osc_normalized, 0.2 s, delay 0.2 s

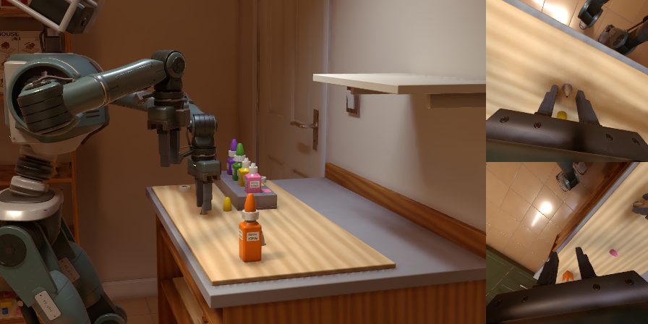R 334 -346 1063, 1 0 -100, 45 89 0, 33. L 416 -99 899, 1 0 -100, -36 93 0, 36. Base. Camera 358 -1782 1320, 9 98 -18, 100 -10 0

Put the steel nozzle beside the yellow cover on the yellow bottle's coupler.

[0.000, 0.000, 0.000, 0.000, 0.000, 0.000, 0.39, 0.000, 0.000, 0.000, 0.000, 0.000, 0.000, 0.34, 0.000, 0.000, 0.000]
